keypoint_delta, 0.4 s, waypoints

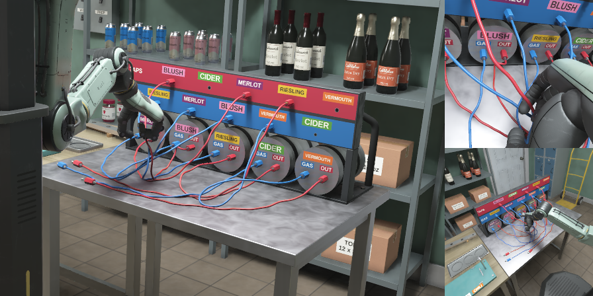R -203 442 1710, -21 94 26, 92 10 39, 13, tips 23 34 129, 23 78 131, 8 53 89, -14 48 80. Base. Camera 558, 2 25 97, 100 -7 0

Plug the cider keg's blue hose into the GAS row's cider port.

R400527526512504496499499501t500500500i500500500m500500500r501501499 B500500500
